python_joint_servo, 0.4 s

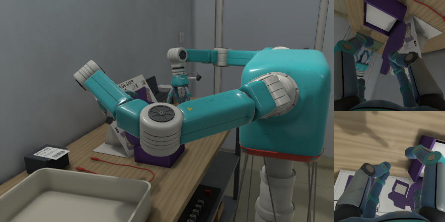R joints 77 47 -60 97 96 -97 8, 446 -155 179, -12 9 -99, 53 85 1, 71, tips 0 -7 123, 40 0 123, 0 78 120, -9 0 125. L joints 59 66 -36 86 119 -85 -77, 500 270 261, 1 -69 -73, 33 69 -65, 71, tips 0 7 123, 40 0 123, 0 -78 121, -9 0 124. Torso joints 472. Base. Camera -22 1080 584, 38 -87 -32, -92 -39 -3
right.servo_j([1.337, 0.817, -1.045, 1.701, 1.673, -1.686, 0.135])
right.gripper.move(0.071)
right.move_thumb(0.000, -0.007, 0.123)
right.move_index(0.040, 0.000, 0.123)
right.move_middle(0.000, 0.078, 0.120)
right.move_ring(-0.009, 0.000, 0.125)
left.servo_j([1.029, 1.150, -0.631, 1.496, 2.077, -1.480, -1.341])
left.gripper.move(0.071)
left.move_thumb(0.000, 0.007, 0.123)
left.move_index(0.040, 0.000, 0.123)
left.move_middle(0.000, -0.078, 0.121)
left.move_ring(-0.009, 0.000, 0.124)
torso.move(0.472)
base.move(0.000, 0.000, 0.000)

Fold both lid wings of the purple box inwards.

right.servo_j([1.257, 0.832, -0.958, 1.647, 1.666, -1.553, -0.242])
right.move_thumb(0.000, -0.006, 0.124)
right.move_index(0.041, 0.000, 0.123)
right.move_middle(0.000, 0.078, 0.121)
right.move_ring(-0.007, 0.000, 0.124)
left.servo_j([1.022, 1.089, -0.658, 1.452, 2.032, -1.453, -1.368])
left.move_thumb(0.000, 0.006, 0.123)
left.move_ring(-0.006, 0.000, 0.123)
